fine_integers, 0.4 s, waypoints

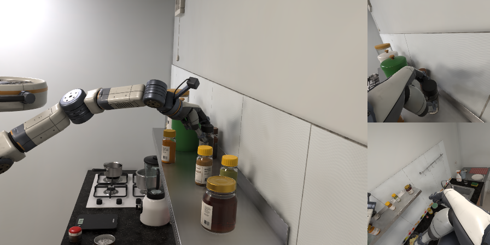R 253 23 273, 25 81 -53, 93 -35 -9, 96, tips 15 -12 123, 21 106 124, 4 106 125, -13 107 122, -28 104 102. L 496 604 104, 43 39 -82, 37 -90 -23, 35, tips 15 -20 125, 24 -70 126, 6 -72 125, -10 -41 58, -21 -41 52. Camera 1060 -275 348, -58 79 -20, 80 60 5
25289,2290,27288,-19349,-12749,-9918,9600,1492,-1201,12307,2112,10563,12425,393,10631,12533,-1256,10666,12163,-2808,10437,10222,49606,60394,10419,-26835,-4296,-7184,3531,1519,-2033,12461,2384,-6965,12553,574,-7163,12545,-957,-4059,5759,-2144,-4078,5204

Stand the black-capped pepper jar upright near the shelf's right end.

25242,2252,27280,-19353,-12751,-9919,9600,1492,-1200,12307,2112,10562,12425,393,10631,12533,-1256,10666,12164,-2808,10437,10222,49453,57825,10605,-26883,-4177,-7203,2037,1714,-3914,12039,2301,-6181,12407,554,-6296,12312,-1054,-4169,5606,-2152,-4198,5055
